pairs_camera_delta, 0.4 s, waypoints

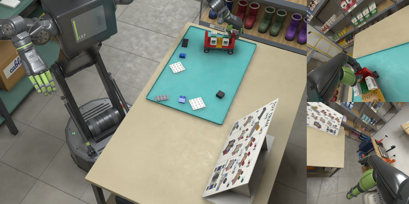R -400 -81 1432, 3 62 78, 58 63 -52, 96, tips 15 -12 123, 21 106 124, 4 106 125, -13 107 122, -28 104 102. L 429 -349 2060, 6 64 76, -100 -2 9, 9, tips 15 -35 124, 22 -59 125, 7 -59 124, -10 -43 56, -22 -42 51. Base. Camera 2323, -3 -62 -78

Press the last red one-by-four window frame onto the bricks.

R: position x=+1 y=+0 z=+0 rotation rx=+0.0 ry=-0.1 rz=+0.1 thumb thumb_x=+0 thumb_y=+0 thumb_z=+0 | L: position x=-1 y=+1 z=+2 rotation rx=+0.2 ry=-0.4 rz=+0.3 grip=-2 thumb thumb_x=+0 thumb_y=+2 thumb_z=+0 index index_x=+0 index_y=-1 index_z=+0 middle middle_x=+0 middle_y=-1 middle_z=+0 ring ring_x=+0 ring_y=+0 ring_z=+0 little little_x=+0 little_y=+0 little_z=+0 | base forward=+0 left=+0 turn_left=+0.0
